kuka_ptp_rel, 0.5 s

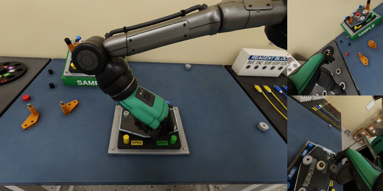R joints 127 24 -111 111 121 -110 -161, 366 -112 72, -2 -2 -100, -48 -88 3, 30, tips 14 24 124, 24 69 125, 7 69 125, -10 40 66, -21 39 60. L joints 56 84 -23 116 82 -76 20, 497 346 153, 0 0 -100, -99 17 0, 96, tips 15 12 123, 21 -106 124, 4 -106 125, -13 -107 122, -28 -104 102. Torso joints 181. Base. Head -16 32. Camera 176 -24 379, 69 -23 -69, -26 -96 6

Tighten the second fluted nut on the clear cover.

R: PTP_REL {A1 -0.01, A2 0.01, A3 0.04, A4 -0.17, A5 -0.02, A6 -0.12, A7 -0.15}
R: GRIP(25.6)
R: SET_thumb({thumb_x 1.7, thumb_y 3.6, thumb_z 0.0})
R: SET_index({index_x 0.0, index_y -2.8, index_z 0.0})
R: SET_middle({middle_x 0.0, middle_y -3.1, middle_z 0.0})
L: PTP_REL {A1 0.11, A2 -0.27, A3 -0.05, A4 -0.07, A5 -0.19, A6 -0.20, A7 0.01}
